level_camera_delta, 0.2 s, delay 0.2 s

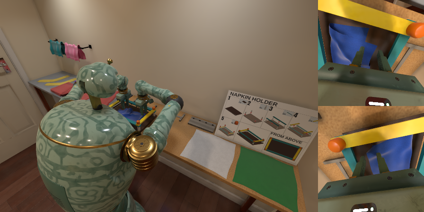R -112 630 833, 0 100 0, -51 0 -86, 31. L -261 631 916, 0 100 0, 51 0 86, 37. Base. Camera 687, 0 57 82, 100 0 0

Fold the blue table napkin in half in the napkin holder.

R501524500500500500500 L501523500500500500500 B500500500
